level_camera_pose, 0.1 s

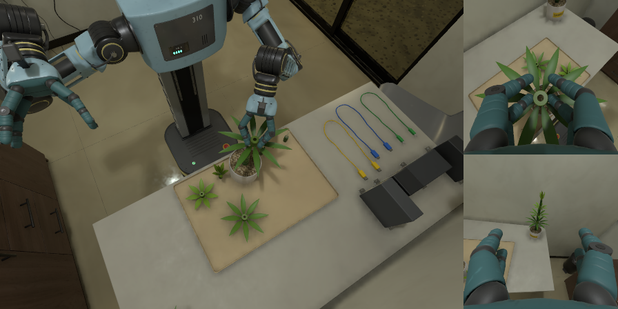R -336 403 235, 36 34 -87, -88 -19 -44, 112, tips 19 -66 131, 19 66 131, -19 66 131, -19 -66 131. L 74 626 333, -15 75 -65, -97 0 22, 21, tips 19 18 131, 19 -18 131, -19 -19 131, -19 19 131. Base. Camera 908, 1 91 42, 100 -1 0
R416601309536534413412481456112t500500500i500500500m500500500r500500500 L519656333485575435403500522021t500500500i500500500m500500500r500500500 B500500500

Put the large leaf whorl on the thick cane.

L514660333484575435403500523021m500503499r500498500
